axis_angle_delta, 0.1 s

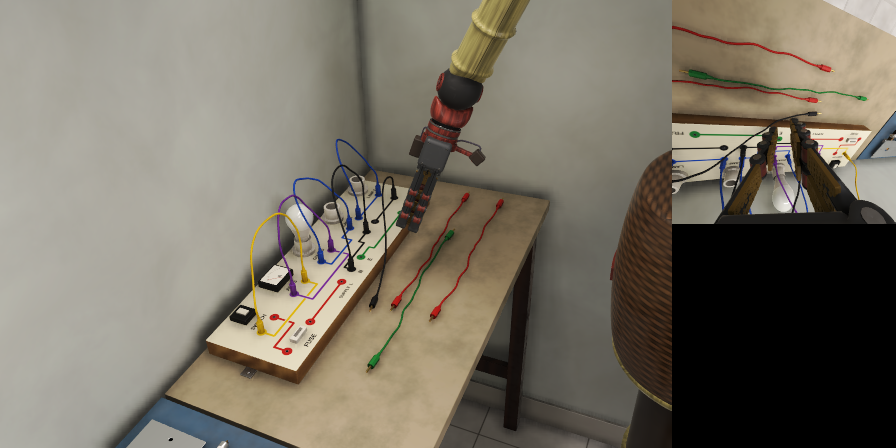R 596 -30 136, 26 30 -92, -28 93 23, 20. Base. Camera 145 1004 878, 43 -71 -55, -88 -46 -9

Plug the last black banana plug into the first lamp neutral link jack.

position: 0.4 3.6 -0.6; rotation: -0.29 -0.05 0.96 23.6
base: 0.0 0.0 0.0
